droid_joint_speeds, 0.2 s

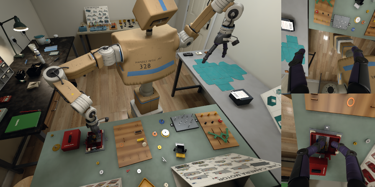R joints 86 79 -104 113 -73 -8 128, 272 -466 103, 1 1 -100, 100 -10 1, 17, tips 0 -18 146, 0 16 147. L joints 165 28 -129 106 -84 60 -123, 298 281 478, 0 0 -100, 0 -100 0, 126, tips 0 75 146, 0 -74 147. Torso joints 589. Base. Camera 760 -382 888, -65 28 -71, 40 92 -1

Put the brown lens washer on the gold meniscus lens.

[0.32, -0.94, -0.37, -0.17, 0.06, 0.10, 0.17, 0.88, 0.000, -0.009, 0.005, 0.000, 0.018, 0.009, 0.03, -0.04, -0.02, -0.05, -0.04, 0.04, -0.06, 0.00, 0.000, 0.000, 0.000, 0.000, 0.000, 0.000, -0.013, 0.000, 0.000, 0.00]
